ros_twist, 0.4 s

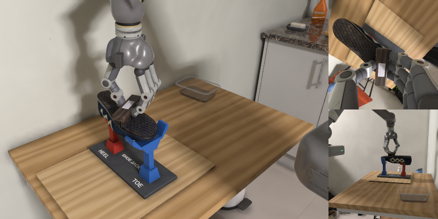R 545 280 234, 5 0 -100, -81 -59 -4, 28, tips 0 -30 175, 30 22 178, 0 21 178, -30 21 178. Base. Camera -43 613 588, 70 -52 -49, -60 -80 -1

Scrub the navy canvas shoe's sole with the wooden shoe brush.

twist: {linear: {x: -0.100, y: -0.017, z: 0.017}, angular: {x: -0.01, y: -0.04, z: 0.00}}
gripper: {position: 0.013}
thumb: {thumb_x: 0.000, thumb_y: 0.000, thumb_z: 0.000}
index: {index_x: 0.000, index_y: 0.000, index_z: 0.000}
middle: {middle_x: 0.000, middle_y: 0.000, middle_z: 0.000}
ring: {ring_x: 0.000, ring_y: 0.000, ring_z: 0.000}
cmd_vel: {linear: {x: 0.000, y: 0.000}, angular: {z: 0.000}}
